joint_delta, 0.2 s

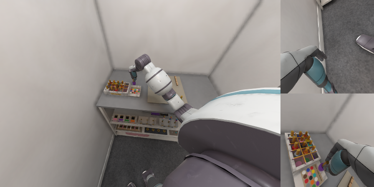R joints 30 30 -7 106 24 -86 16, 698 -339 991, 1 -1 -100, 100 -5 1, 0, tips 22 45 153, 24 75 154, 9 54 80. L joints -10 11 -4 49 1 -23 -5, 78 366 272, -48 25 -84, -85 9 51, 119, tips 22 14 152, 30 -130 154, 6 -130 154. Torso joints 563. Base. Head -32 49. Camera 103 -41 1540, 56 -35 -75, -52 -85 0

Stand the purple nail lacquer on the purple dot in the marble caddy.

R546479466447514528461500t501512496i502488496m500501499 L500500500500501500500500i500500500m500500500 B500500500 E500500
